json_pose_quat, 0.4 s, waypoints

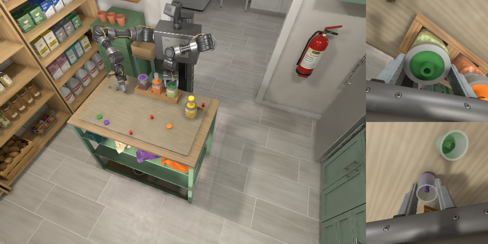R 468 -360 68, -1 0 -100, -86 -52 1, 33. L 431 44 149, 0 0 -100, 22 -97 0, 79. Base. Camera 1609 432 1341, -58 -15 -80, -24 97 -1
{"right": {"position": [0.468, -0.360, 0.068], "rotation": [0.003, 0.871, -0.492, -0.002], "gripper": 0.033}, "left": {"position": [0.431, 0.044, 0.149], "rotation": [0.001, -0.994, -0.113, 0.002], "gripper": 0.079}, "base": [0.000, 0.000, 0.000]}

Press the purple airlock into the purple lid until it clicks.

{"right": {"position": [0.466, -0.356, 0.128], "rotation": [0.002, 0.875, -0.484, -0.002], "gripper": 0.023}, "left": {"position": [0.432, 0.043, 0.149], "rotation": [0.001, -0.941, 0.339, 0.001], "gripper": 0.073}}
